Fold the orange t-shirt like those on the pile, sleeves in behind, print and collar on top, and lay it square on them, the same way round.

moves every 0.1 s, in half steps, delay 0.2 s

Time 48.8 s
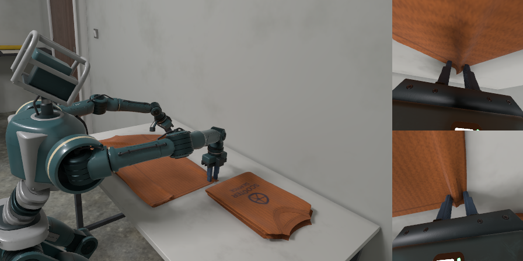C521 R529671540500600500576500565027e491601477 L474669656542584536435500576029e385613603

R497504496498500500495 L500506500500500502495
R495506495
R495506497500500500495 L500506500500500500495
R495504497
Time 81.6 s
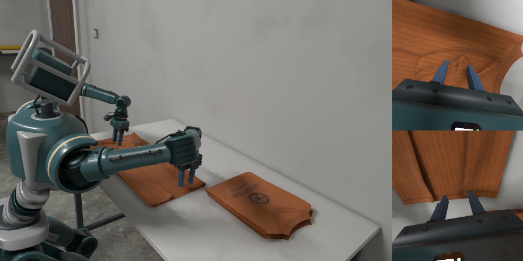C521 R499662515494600495569508572046e494591445 L408659596487599489435500576043e342594612

R504482509504482497500 L507480474
R504486511502478498500 L510484468502500498500
R503488516502474498500 L515486460503500495503e517478493
R504488522504470497500 L523488449503500495500
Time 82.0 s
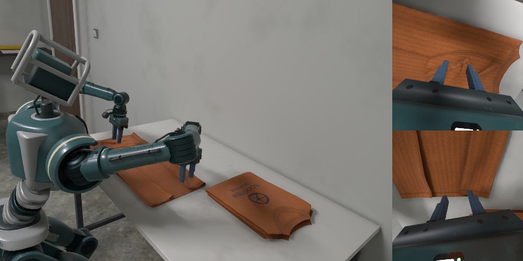C521 R500659517497600497561505579046e493590445 L409655591489599491435500576043e342592611

R505488524503468495500 L528488435504500497500
R503490528503468495500 L535488426504500497500
R502490532504468497500e498492523 L538490421501500496500
R501490535503468495500 L543492414501500496500
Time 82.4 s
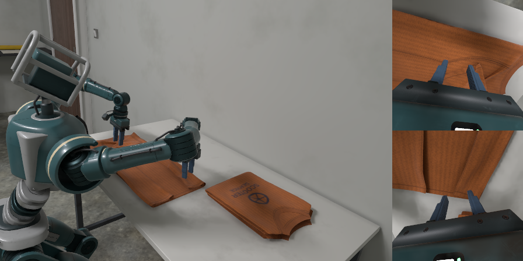C521 R501656522500600498541501591046e493590449 L415652579492600494435499576046e349587610

R501492535503468495500 L544494414501500496500e576472469
R501494535503468495500 L544494414503500495500
R503496534503468495503 L543496418503500495503
R500498533503466495500 L540498425501500496500
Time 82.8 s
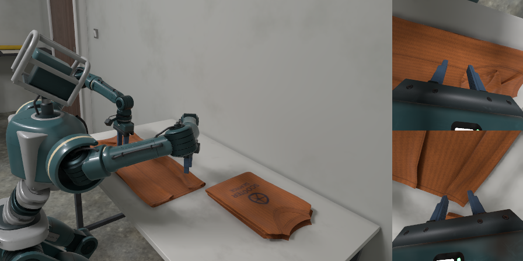C521 R501654531504600502514498599046e493589456 L426650558495600497435499576046e369580602

R500500531503466495500 L537500430
R500500531501466496500 L536502434500500498500e557488456
R500500531501466494500 L535504438502500498500
R497502529501468494500 L534506443502500498500
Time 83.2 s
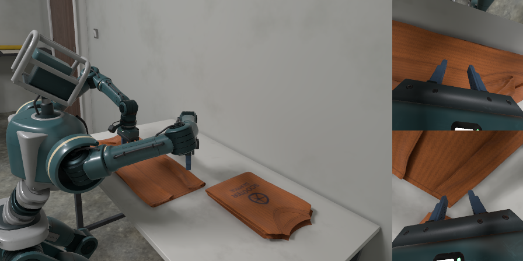C521 R501653538507600505487496599049e492590461 L435650541497600498435500576049e384577593

R499502529501468494500 L532508443
R499502527501470494500 L530510445500500498500
R497504527499472494500 L529510450
R497504525499472496500 L528510454502500498500
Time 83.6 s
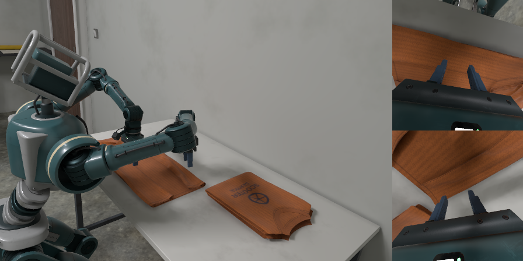C521 R500654544510599507463497593049e492591466 L442652529498600499435499576049e396578584

R498504523501474496500e495498517 L526510456e530500457
R498506523501476496500 L525512459500500498500
R498504521501478496500 L521510463500500498500
R498506519499480496500 L521510470500500498500
